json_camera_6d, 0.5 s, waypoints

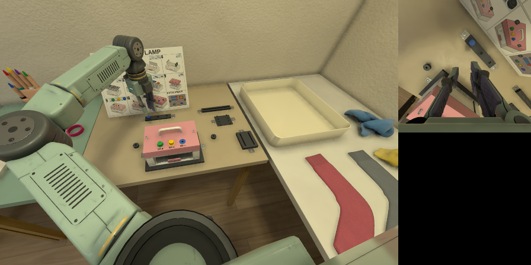R -223 -106 674, 1 67 74, 56 -62 55, 26. Base. Camera 547, 0 -66 -75
{"arm": {"position": [-0.223, -0.106, 0.674], "rotation": [-0.826, -0.414, 0.382, 0.563, -0.617, 0.549], "gripper": 0.026}, "base": [0.000, 0.000, 0.000]}

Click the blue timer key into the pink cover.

{"arm": {"position": [-0.256, -0.102, 0.752], "rotation": [-0.827, -0.418, 0.376, 0.562, -0.621, 0.547], "gripper": 0.026}, "base": [0.000, 0.000, 0.000]}
